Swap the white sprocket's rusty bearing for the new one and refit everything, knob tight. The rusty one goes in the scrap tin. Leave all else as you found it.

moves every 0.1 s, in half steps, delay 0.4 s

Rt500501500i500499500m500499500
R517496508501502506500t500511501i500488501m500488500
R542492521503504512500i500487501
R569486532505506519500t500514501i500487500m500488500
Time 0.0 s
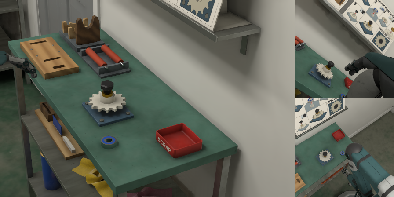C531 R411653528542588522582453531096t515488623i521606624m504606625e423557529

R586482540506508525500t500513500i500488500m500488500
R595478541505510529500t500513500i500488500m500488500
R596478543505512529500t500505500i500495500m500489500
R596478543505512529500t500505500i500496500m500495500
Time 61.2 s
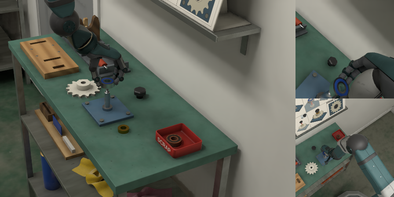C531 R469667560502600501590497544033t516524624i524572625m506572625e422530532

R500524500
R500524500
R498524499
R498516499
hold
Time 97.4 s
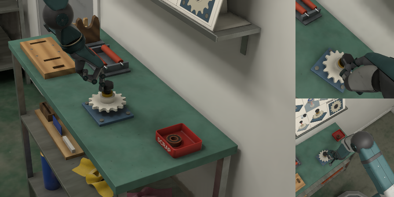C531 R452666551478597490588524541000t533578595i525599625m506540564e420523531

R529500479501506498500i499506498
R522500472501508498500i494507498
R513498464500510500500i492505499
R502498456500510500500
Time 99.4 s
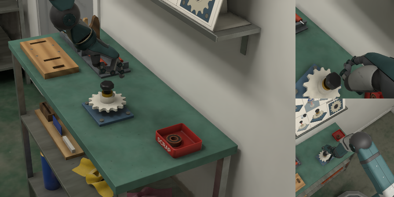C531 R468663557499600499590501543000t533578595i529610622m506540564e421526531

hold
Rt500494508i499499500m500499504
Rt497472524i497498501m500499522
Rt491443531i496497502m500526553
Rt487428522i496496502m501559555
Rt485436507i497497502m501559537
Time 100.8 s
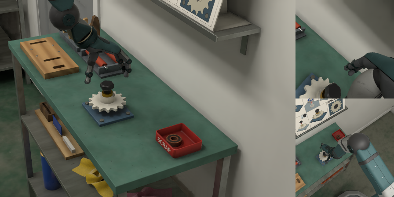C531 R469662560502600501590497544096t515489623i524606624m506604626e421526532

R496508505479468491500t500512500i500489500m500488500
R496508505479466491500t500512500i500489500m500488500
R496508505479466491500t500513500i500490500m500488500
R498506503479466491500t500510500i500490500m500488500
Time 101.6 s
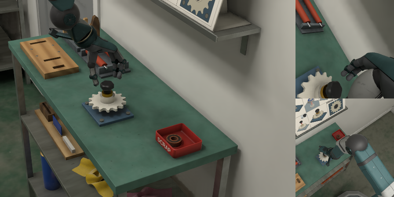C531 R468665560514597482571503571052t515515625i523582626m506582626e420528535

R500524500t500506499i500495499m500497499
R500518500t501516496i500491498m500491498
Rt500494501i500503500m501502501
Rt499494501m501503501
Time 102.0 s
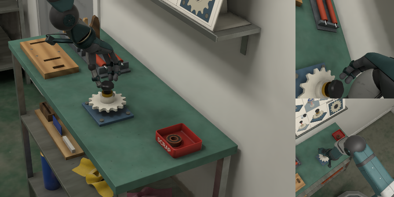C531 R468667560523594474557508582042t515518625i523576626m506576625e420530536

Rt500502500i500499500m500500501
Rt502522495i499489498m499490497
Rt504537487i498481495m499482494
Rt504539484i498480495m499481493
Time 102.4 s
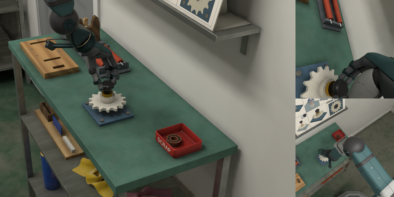C531 R468669560524593474556509583033t515524623i524571625m506572624e420532536

Rt504538484i498479494m500480493
R500498500
Rt504538483
Rt504539483
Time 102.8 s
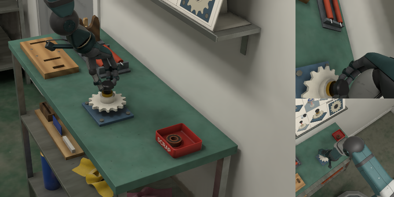C531 R468670560524594474556509582029t516526624i524570625m506571625e420532536

hold
R500500500500502503500
R503498500504512508500t503536485i497481495m499482493
R506496499510522513500
R506496499513528516500t503534487i497483495m499483494
R507496498513530516500t503533487m499484494
R507496498514530514500t503531488i498485495m499485494
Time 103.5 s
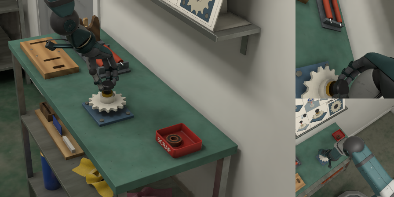C531 R468670560523594474557509582029t516526624i524569625m507571625e420532536

R505496497513530513500t504530489i498486496m499486495
R505496497514530511500t504529490
R507496495514530511500t505530489
R507496495514530511500
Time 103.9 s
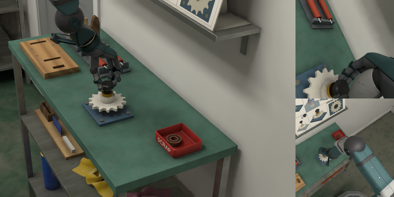C531 R468669561507598481573508568030t514525624i524569625m507571625e421532535

R507496495515530510500
R505496494515532510500t508531489
R505496494517532508500
R505496494517530508500
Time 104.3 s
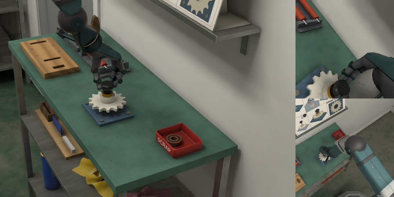C531 R469669561496599490584509553030t512525624i524568625m506571624e421532534

R505496494516530505500
R503498492518532506500
R503498492516530505500t511531489m499486496
R503498492512520504500
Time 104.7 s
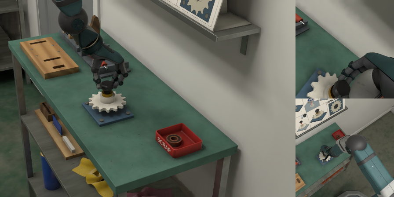C531 R469669561490599503593508535029t511525624i524568625m507571624e422532533

hold
Rt514530490
hold
Rt511523493i498490497m499489497
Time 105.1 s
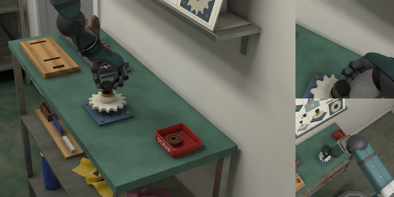C531 R469669561489598515598509519029t510525624i524568625m507571625e423532532

Rt504508498i499497499m500496499
Rt500499500i500501500m500501500
Rt500497500i500503500m500503500
Rt500496500i500505500m500505500
Rt502488500i499513500m500512500
R501500498500500500500t504489500i499510500m500507500
R500500500t504494500m500503500
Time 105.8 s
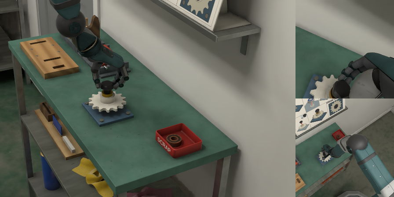C531 R469669560489598516598509518034t510522624i525570625m507573625e423532532

Ri500501500
Rt502501500
R498494499
R498468499
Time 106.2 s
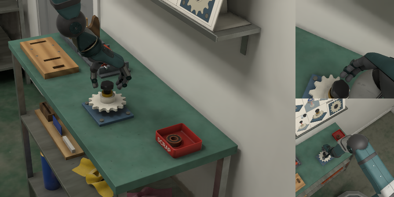C531 R469669560489598516598509518054t513512624i524581625m507581625e423532531

R492438497498498499500t500495500i500506500m500506500
R470424484494488495500t500483500i500518500m500518500
R443424473489478489500t500477500i500521500m500525501
R426430465486472486500t500481499
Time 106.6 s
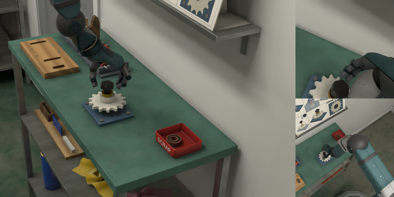C531 R469667560489598516598509518053t515513624i524581625m507581625e422530531

R423438465486470486500i500508499
R434450468486474489500i500504499
R449464475489480491500
R470480487
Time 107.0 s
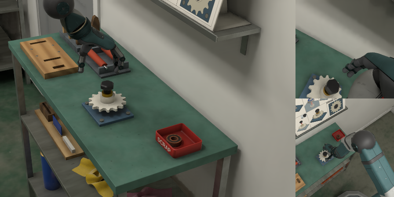C531 R462653556493599510596504527092t515494624i524600626m507601626e418517530

R488494496497496500500
hold
hold
R500500500500500500500
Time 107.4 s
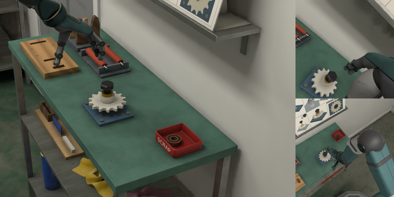C531 R449643549500600501590499543096t515488623i524606624m507606626e412504527

hold
hold
hold
hold
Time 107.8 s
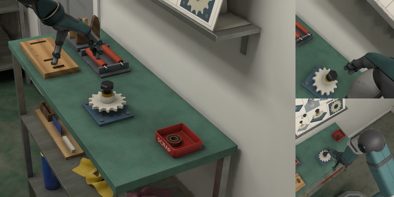C531 R449644549500600500590500543096t515488623i524606624m507606626e412504527

hold
hold
hold
hold
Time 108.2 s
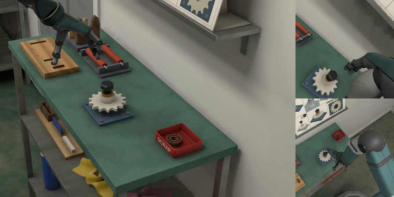C531 R449644549500600500590500543096t515488623i524606624m507606626e412504527

hold
hold
hold
hold
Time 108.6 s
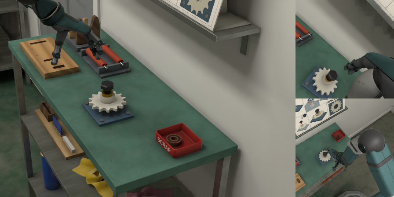C531 R449644549500600500590500543096t515488623i524606624m507606626e412504527

done
